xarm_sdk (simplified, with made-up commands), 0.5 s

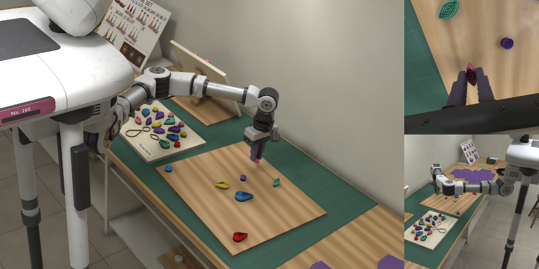R 809 -110 866, 1 0 -100, -100 7 -1, 17. Base. Camera -296 -977 1843, 58 60 -55, 77 -63 11
arm.set_servo_cartesian([808.6, -109.9, 865.6, -179.6, -0.2, -94.2])
arm.set_gripper_position(130)
base.move(0.0, 0.0, 0.0)

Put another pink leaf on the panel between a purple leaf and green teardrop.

arm.set_servo_cartesian([739.5, 7.1, 872.1, -180.0, 0.1, -88.8])
arm.set_gripper_position(101)
base.move(-0.2, 0.2, 0.0)
